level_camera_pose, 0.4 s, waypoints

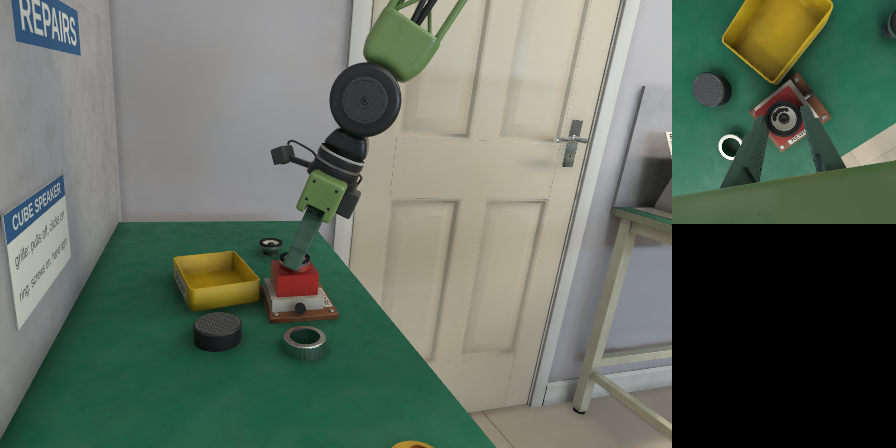R -41 233 600, -33 94 4, 13 0 99, 42. Camera 302, 2 28 96, 100 -8 0
R490558400467594504513500599042

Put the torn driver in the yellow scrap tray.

R489553400466594504512500599036
